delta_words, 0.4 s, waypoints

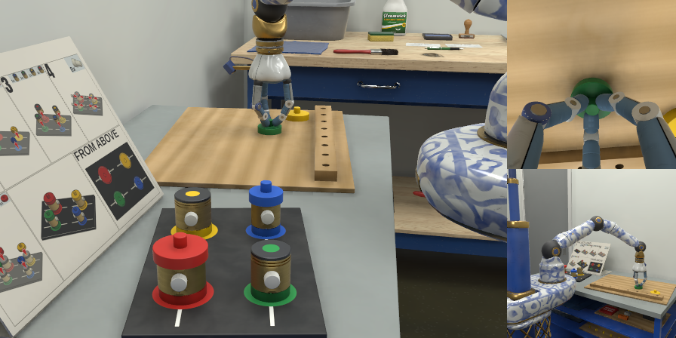R 37 360 1324, 1 100 0, 66 -1 75, 10, tips 0 -12 146, 12 7 146, -11 6 146. Base. Camera 399, 0 34 94, 100 0 0

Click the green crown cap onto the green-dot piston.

R up 17 near 1 tipaway 0 close 10t500513494i485491491m516491490 B500500500
